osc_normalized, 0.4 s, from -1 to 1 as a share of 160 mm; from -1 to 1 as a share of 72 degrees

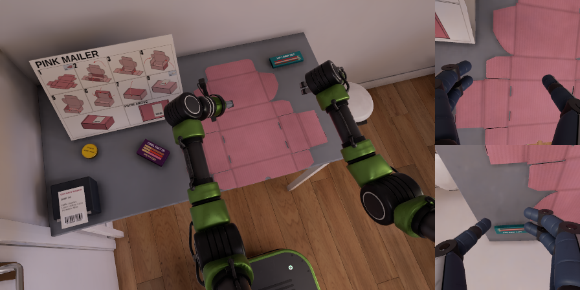R 741 -259 895, 37 -7 -93, 3 100 -7, 46, tips 0 -32 146, 12 31 147, -12 31 147. L 741 113 902, 37 -14 -92, -5 -99 13, 100, tips 0 59 146, 12 -57 147, -12 -57 147. Base. Camera 319 258 1770, 32 -14 -94, -28 -96 5

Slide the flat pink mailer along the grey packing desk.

[0.000, 0.001, -0.225, 0.000, 0.000, 0.000, 0.27, 0.000, 0.000, 0.000, 0.000, 0.000, 0.000, 0.000, 0.000, 0.000, 0.001, 0.001, -0.226, 0.000, 0.000, 0.000, -0.59, 0.000, 0.000, 0.000, 0.000, 0.000, 0.000, 0.000, 0.000, 0.000, 0.000, 0.000, 0.000]
